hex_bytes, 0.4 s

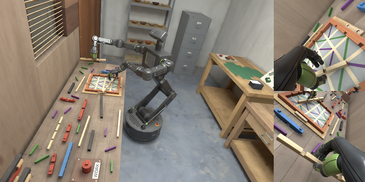R -361 874 1912, 1 100 0, 9 0 -100, 8, tips 15 34 125, 23 57 125, 6 57 126, -10 43 56, -22 41 51. L -120 917 1565, -13 98 -17, 99 12 -2, 28, tips 15 -26 124, 24 -68 125, 6 -69 125, -10 -40 66, -21 -39 59. Base. Camera 984, 8 54 83, 99 -14 0

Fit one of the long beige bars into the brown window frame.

800800800800800800FFF80080080080080080080080080080080080080080080066379F7E57508D49FDCAB8017B57F37F283B7F38008267F38017FE7E07FD8007F1800800800
